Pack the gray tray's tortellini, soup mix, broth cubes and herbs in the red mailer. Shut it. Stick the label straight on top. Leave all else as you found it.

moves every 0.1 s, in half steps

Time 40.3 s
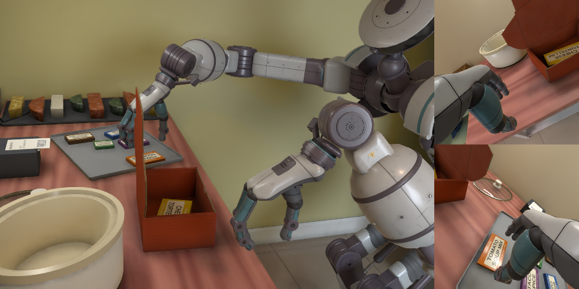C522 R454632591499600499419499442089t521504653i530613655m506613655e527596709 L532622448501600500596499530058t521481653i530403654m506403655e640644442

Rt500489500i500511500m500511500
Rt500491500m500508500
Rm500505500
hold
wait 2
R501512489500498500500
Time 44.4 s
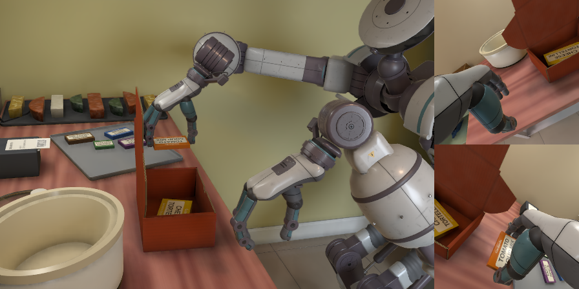C522 R477619559499600499403499477094t521502653i530615655m506616654e515586679 L532622448501600500596499530058t521481653i530403654m506403655e639644442

R539484392503538499500
R526490386503538499500
R517496382502536501500e495458348
R510500382500536500500e510426355
R507500384500536500500e521418358
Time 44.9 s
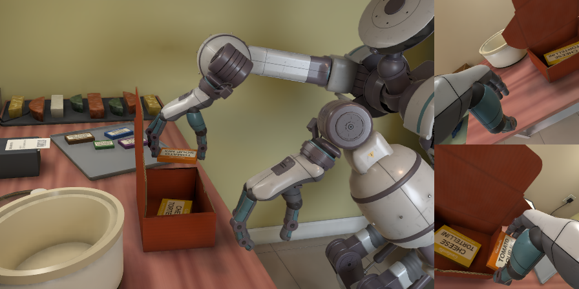C522 R483617533499600500400499507094t521502653i530615655m506616654e512576642 L532622448501600500596499530058t521481653i530403654m506403655e639643442

R505500388501536503500e531428356 Le500500500
R504502390501534503500e539450353
R504502405499528502500e540462375
R503502431500520500500e535472410
R500498462499512502500e522482446
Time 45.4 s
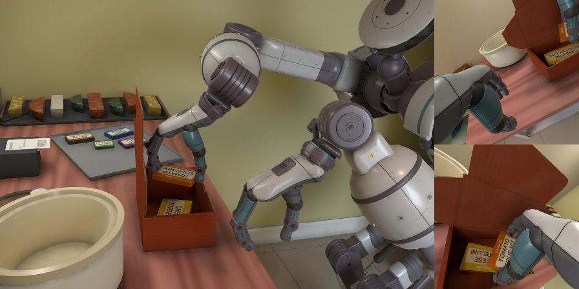C522 R484617505499600501407499537094t521502653i530615655m506616654e521563610 L532622448501600500596499530058t521481653i530403654m506403655e639644441

R500498487
hold
hold
hold
R498512499
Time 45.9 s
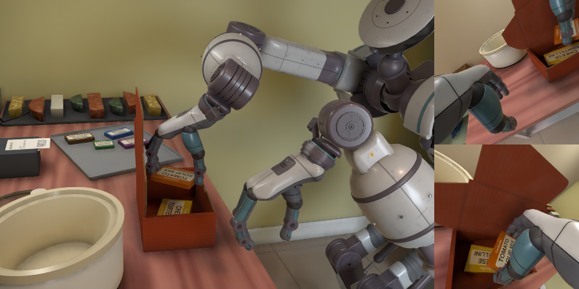C522 R484617503499600501408499539094t521502653i530615655m506616654e522562607 L532622448501600500596499530058t521481653i530403654m506403655e640644442

R496530498
R496560500
R496580500
R498580499
R500568500
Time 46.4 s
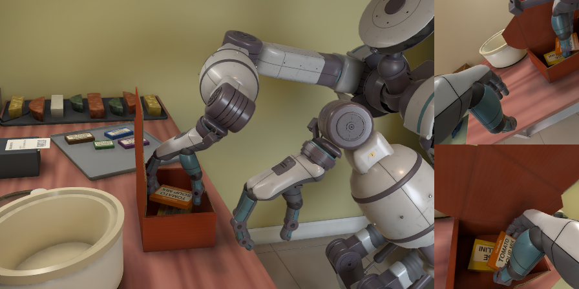C522 R483632503499600501408499539094t521502653i530615655m506616654e520570607 L532622448501600500596499530058t521481653i530403654m506403655e640644442

R503546499
R502530501
R500512500
hold
hold
Rt500507500i499496500m500497500
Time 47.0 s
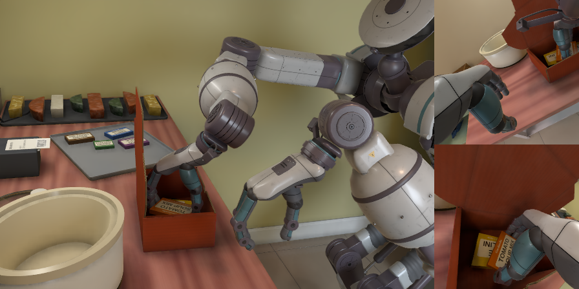C522 R484639503499600501408498538094t521502653i530615655m506616654e520574607 L532622448501600500596499530058t521481653i530403654m506403655e640643442

Rt500502500i500499500m500499500
Rt500499500i500501500m500501500
hold
Ri500501500m500501500
Rt500499500i500501500m500501500
Ri500501500m500502500
Ri500501500
R500498500m500501500
R500486500
R500472500i500499500
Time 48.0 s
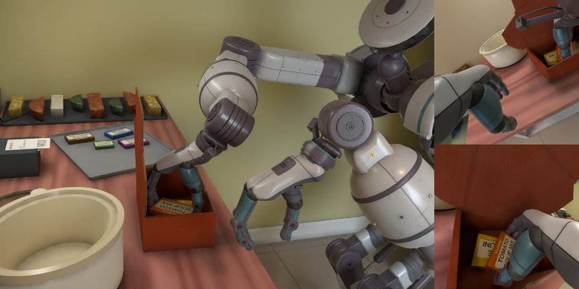C522 R484637503499600501408499538100t521499653i530618655m506619654e520573607 L532622448501600500596499530058t521481653i530403654m506403655e640644442

R500462500t500499500
R500464500
R500478500i500501500
hold
hold
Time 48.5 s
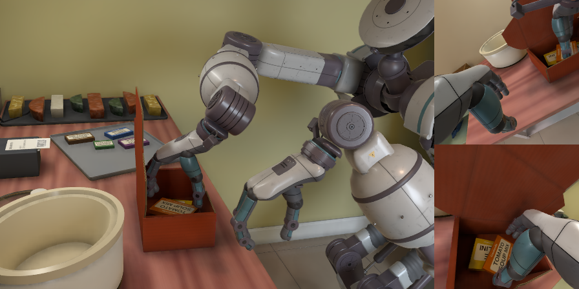C522 R484631503499600501408499538101t521498653i530618655m506619654e520570607 L532622448501600500596499530058t521481653i530403654m506403655e640644442

R500484500t501502500i500499500m500498500
R501462503t501506500i500495500m500494500
R501432516500502500500t500509500i500492500m500491500
R501422536t500511500i500490500m500490500
R501440569500504500500t500511500i500489500m500489500
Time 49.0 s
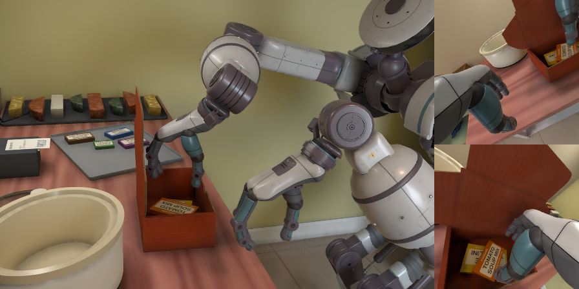C522 R484620506498600501408498539084t521506653i530611655m506610654e520564610 L532622448501600500596499530058t521481653i530403654m506403655e640644442

R503472598500506500500t500511500i500489500m500489500e487452591
R501494617501510498500t500501500i499500500m500499500e486458606
R501496622501510498500t500504500i500498500m500499500e487472611
R495502621501510498500t500501500i500498500m500498500e486490606
R483504618501508498500t500504500m500495500
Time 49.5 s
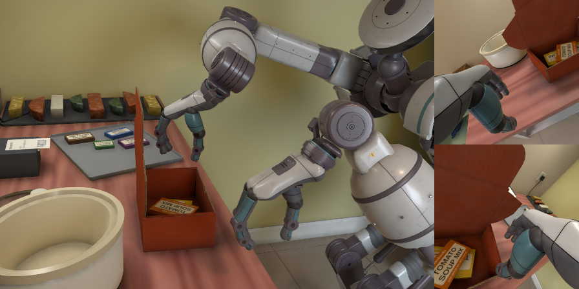C522 R484616534498600500411498546067t521515653i530602655m506602654e517556636 L532622448501600500596499529058t521481653i530403654m506403655e640644442

R470508614501508498500t500503500i500495500m500495500
R460510611501508498500t500503500i500498500m500499500
R451512607503510499500t499500500m500499500
R445514605503510499500t500501500i500499500
R441514600501508498500t500504500i500496500m500498500
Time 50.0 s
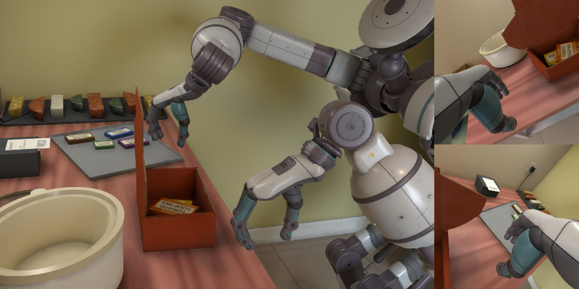C522 R474619562499600500415499552061t521518653i530599655m506598654e516558660 L532622448501600500596499529058t521481653i530403654m506403655e640644442

R440516602500508500500t500501500i500499500m500499500e509510581
R440514602500508500500e511508576
R440514602502508501500e513510572
R440514602502508501500t500499500e514514570
R440514602500510500500
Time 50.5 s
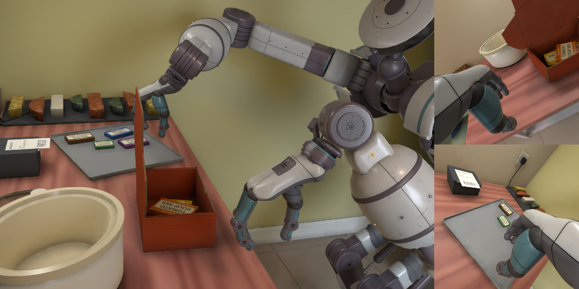C522 R457623590499600501419499558058t521519653i530597655m506597654e519561680 L532622448501600500596499529058t521481653i530403654m506403655e640644442

R441512600500510500500
R440516602500508500500
R441514600501508503500
R441514600501508503500
R441514600502508501500e519508546
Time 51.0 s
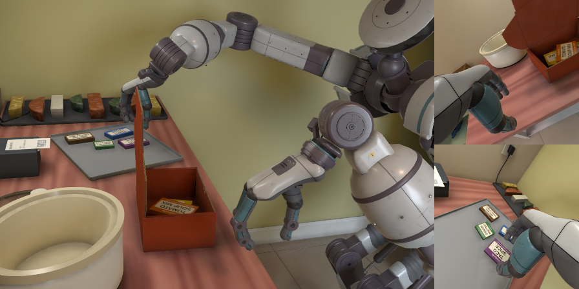C522 R443626613499600501423499564059t521519653i530597655m506597654e523566695 L532622448501600500596499529058t521481653i530403654m506403655e640644442

R441516600500508500500
R441516599499508502500
R447518592499508502500
R460522568
R477524540502504501500
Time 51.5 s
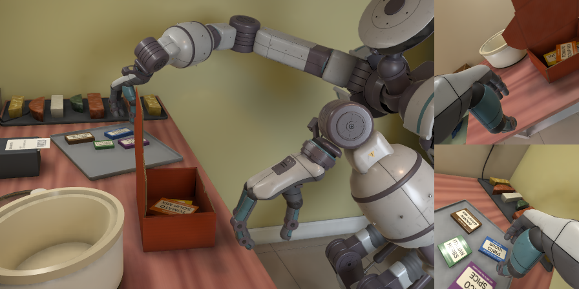C522 R429631637500600500427500569059t521519653i530597655m506597654e527570704 L532622448501600500596499529058t521481653i530403654m506403655e639644442

R491516516
hold
hold
hold
hold
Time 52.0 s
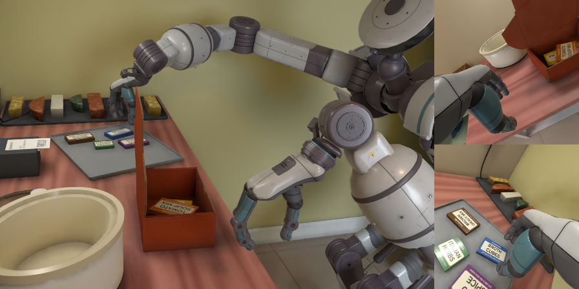C522 R428632639499600501428499569059t521519653i530597655m506597654e527571705 L532622448501600500596499530058t521481653i530403654m506403655e639644441

R490512493
R479524488
R475542486500502500500
R480552491
R489552495
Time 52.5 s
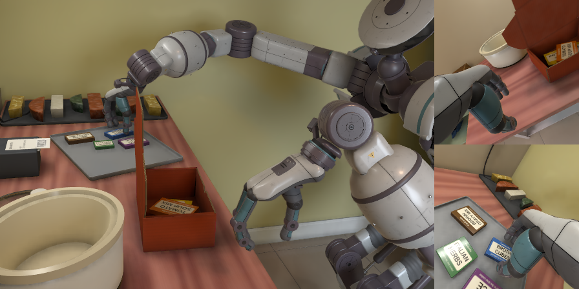C522 R424641636500600501429499570059t521519653i530597655m506597654e524574700 L532622448501600500596499530058t521481653i530403654m506403655e639644441

R496540498e497510497
R502520501
hold
hold
R500510500500500500500t499499500
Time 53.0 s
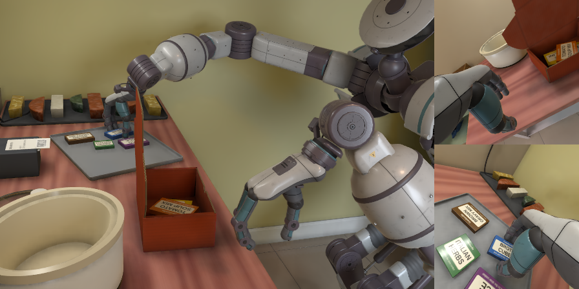C522 R424644636499600501429499570058t522519653i530598655m506597654e523575700 L532622448501600500596499530058t521481653i530403654m506403655e640644442

R500510500
Rt499503500i500496500m500497500
Rt500507500i500493500m500493500
Rt500510500i500489500m500490500
Rt500512500i500488500m500489500
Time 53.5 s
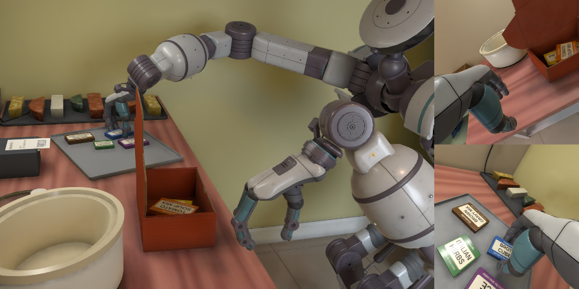C522 R424644636499600500429499570048t521522653i530591655m506590655e523575700 L532622448501600500596499530058t521481653i530403654m506403655e640644442

Rt500511500i500494500m500502500
Rt500502499i500498499m500500499
Rt500505499i500497499m500499499
Rt500508498i500494498m500496499
hold
Rt501510499i500494499
R499504502
R499494502
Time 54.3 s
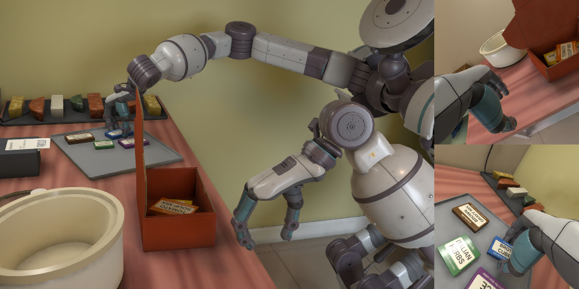C522 R424644636499600500429499570045t522523653i530588654m506589654e523575700 L532622448501600500596499530058t521481653i530403654m506403655e640644442

R499476502
R500452500
R509434484500496500500
R527430460500492500500
R544442432500490500500
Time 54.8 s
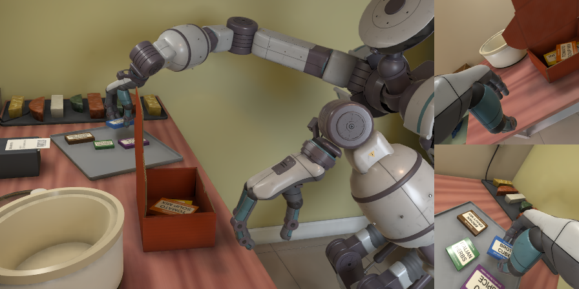C522 R427631631499600500426499568045t522524653i530589655m506589654e524571700 L532622448501600500596499530058t521481653i530403654m506403655e640644442

R554462415502488501500
R560480407500484500500e494476475
R561486405501484498500
R561484405500484500500
R561486405500484500500
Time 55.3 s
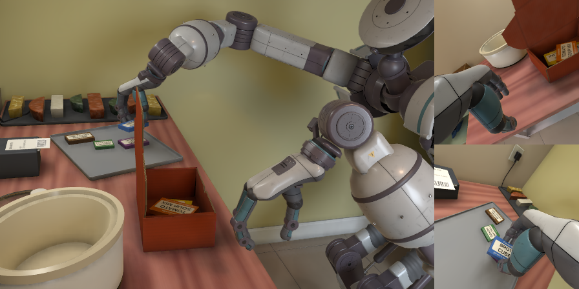C522 R441626610498600501419498558045t522524653i530589655m506589654e522565693 L532622448501600500596499530058t521481653i530403654m506403655e640644442

R561486405499484497500
R561484405499484497500
R562484403498484499500e489482453
R563486406500484500500e488482448
R563484406501484498500e489482447
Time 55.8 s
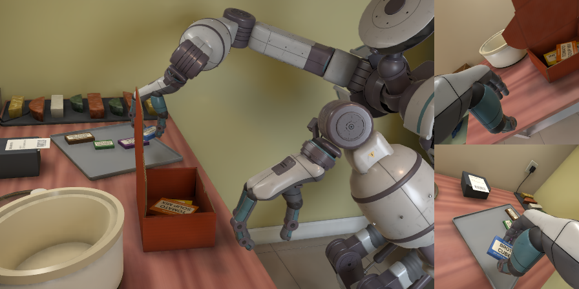C522 R457623586498600501411498546045t522524653i530589655m506589654e519562682 L532622448501600500596499530058t521481653i530403654m506403655e640644442

R561484405499484497500e490482445
R561484405498484499500
R560486407500486500500
R563486406500486500500
R562486403498484499500
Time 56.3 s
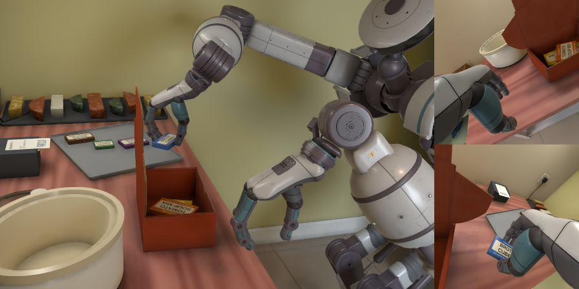C522 R472619562498600501406498534045t522524653i530589655m506589654e517558666 L532622448501600500596499530058t521481653i530403654m506403655e640644442

R557486401498482499500
R549490399501484498500e497488420
R538490394500484500500e501486412
R529494390500484500500e502492409
R518498389498484499500e503500411
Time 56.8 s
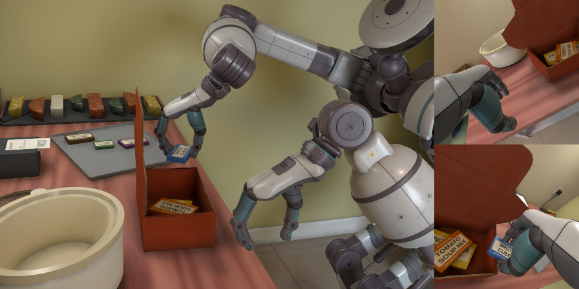C522 R485616533499600501402499519045t522524653i530589655m506589654e516555645 L532622448501600500596499530058t521481653i530403654m506403655e639644442

R507500389498484499500
R500502390497484501500
R497502391499484502500
R497502406499486502500
R498500433497490501500
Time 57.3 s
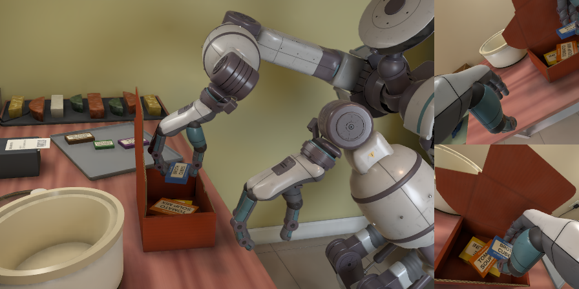C522 R485617506499600501400499506045t522524653i530589655m506589654e519557622 L532622448501600500596499530058t521481653i530403654m506403655e639644442

R497500463
R497498488t500510499i500494499m500497500
hold
hold
R500500500
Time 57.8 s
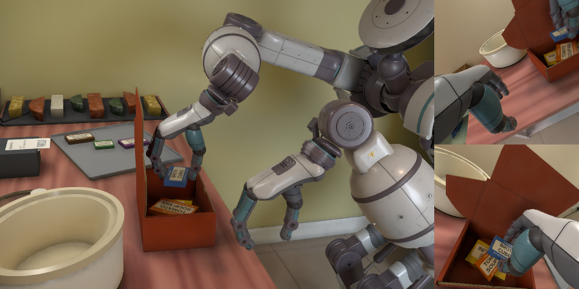C522 R485617503499600499400499505045t521524653i530589655m506589655e520558618 L532622448501600500596499530058t521481653i530403654m506403655e640644442

R500502500
R498512499
R496526500
R496550500
R496568498
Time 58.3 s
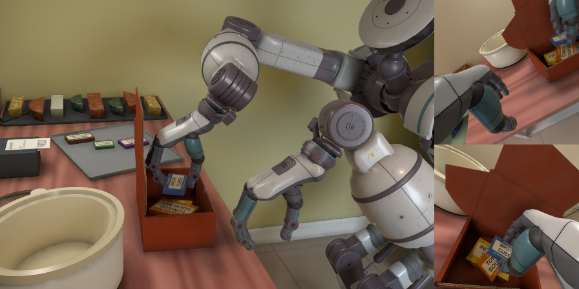C522 R484624503499600499400499505045t521524653i530589655m506589655e519561618 L532622448501600500596499530058t521481653i530403654m506403655e640644442

R498570499
R500558500
R502540501
R500524500
R500510500
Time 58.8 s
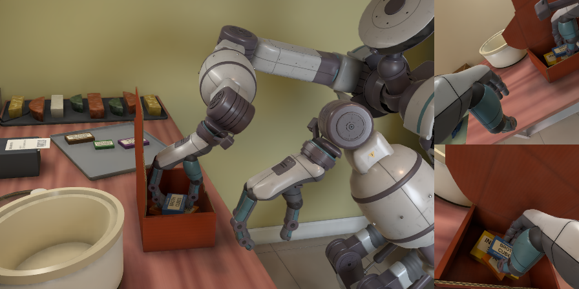C522 R484635503499600499400499505045t521524653i530589655m506589655e517567617 L532622448501600500596499530058t521481653i530403654m506403655e640644442

hold
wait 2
R500500500t500505499i500497499m500498499
Rt500501500i500499500m500499500
Rt500499500i500501500m500501500
hold
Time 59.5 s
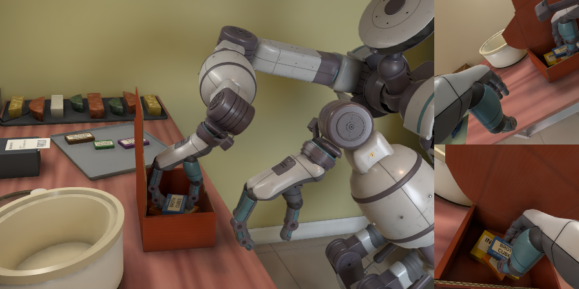C522 R484635503499600499400499505047t521523654i530590655m506590655e517568617 L532622448501600500596499530058t521481653i530403654m506403655e640644442

Rt500499500i500501500m500502500
Ri500501500
Rt500495500i500505500m500505500
Rt500492500i500509500m500508500
Rt500494500m500508500
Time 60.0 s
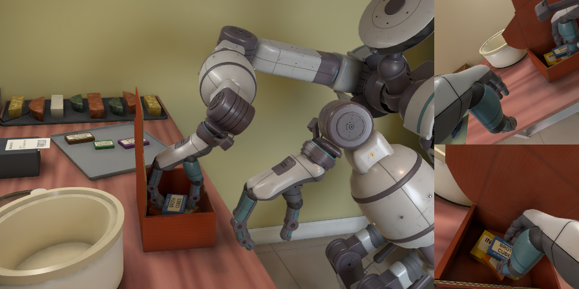C522 R484635503499600499400499505057t521518654i530595655m505595655e517568617 L532622448501600500596499530058t521481653i530403654m506403655e640644442

hold
hold
hold
R500492500t500501500
R500478500
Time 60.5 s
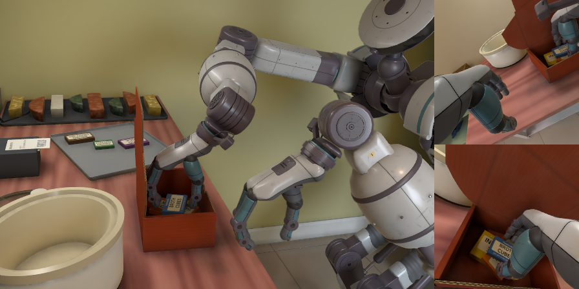C522 R484635503499600499400499505064t521516654i530600655m505600655e517567617 L532622448501600500596499530058t521481653i530403654m506403655e640644442

R499450502
R501420503
R499412522500498500500
R500430557502494501500
R497460593500492500500
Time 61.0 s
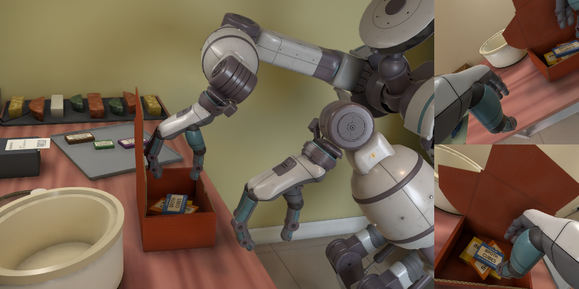C522 R484619508498600500400498503064t521516654i530600655m505600655e518559623 L532622448501600500596499530058t521481653i530403654m506403655e640644442

R496482610500490500500
R495494617501490498500
R496500615501490498500e495496625
R494500614501490498500e501498622
R489500614501490498500e507502620
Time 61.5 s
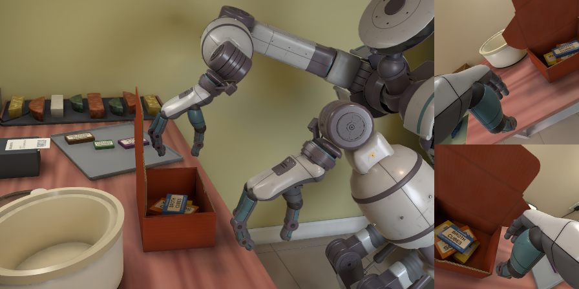C522 R483616536498600499400498494064t521516654i530600655m505600655e516557654 L532622448501600500596499529058t521481653i530403654m506403655e640644442

R478502611501490498500e510510617
R464506607501490498500e513518611
R449512602501490498500e516522604
R435514593500490500500e517524592
R428516586500492500500e517524578
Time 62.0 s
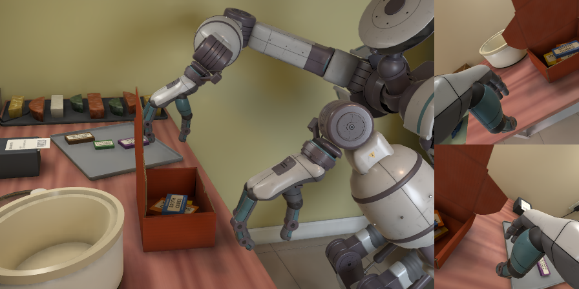C522 R471618565498600499401498484064t521516654i530600655m505600655e519561682 L532622448501600500596499529058t521481653i530403654m506403655e640644442

R421516580500492500500
R418516577500490500500
R418518577500490500500
R417518576500490500500
R416516578499490502500e517518545
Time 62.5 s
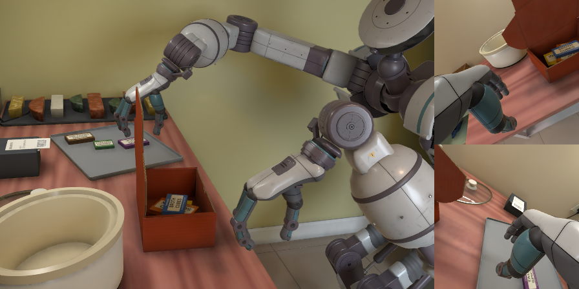C522 R450623585499600500403499476064t521516654i530600655m505600655e523568697 L532622448501600500596499530058t521481653i530403654m506403655e640644442

R418518579499492502500
R418516579499492502500
R418518577500490500500
R418518579500490500500
R419518575499492502500
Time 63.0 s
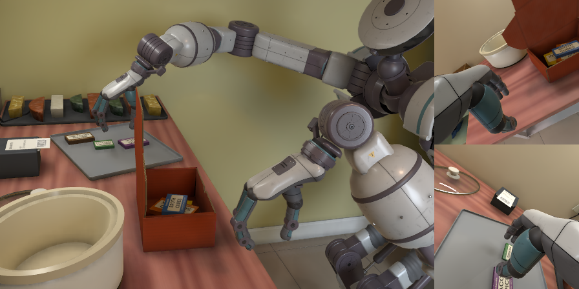C522 R431627603499600500405499468064t521516654i530600655m505600655e526574704 L532622448501600500596499530058t521481653i530403654m506403655e639644441

R423520572499492502500e502518510
R435522560499492502500e500514504
R457526542
R480522519
R493510506
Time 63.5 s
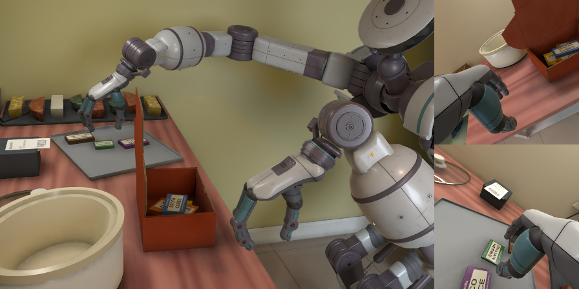C522 R417632616499600499407499464064t521516654i530600655m505600655e526578705 L532622448501600500596499530058t521481653i530403654m506403655e640644442

hold
hold
hold
R500512491
R498524479500498500500
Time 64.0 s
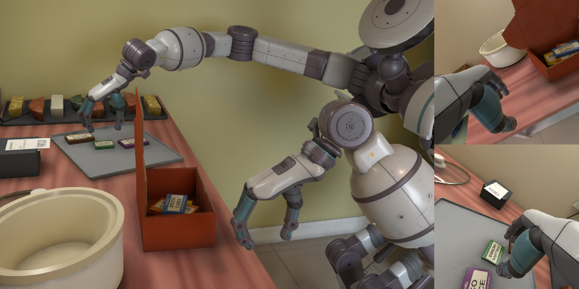C522 R417633615498600499407498464064t521516654i530600655m505600655e525579705 L532622448501600500596499529058t521481653i530403654m506403655e639644442

R498542475
R497550477
R498550486
R501538494
R500520500500500500500
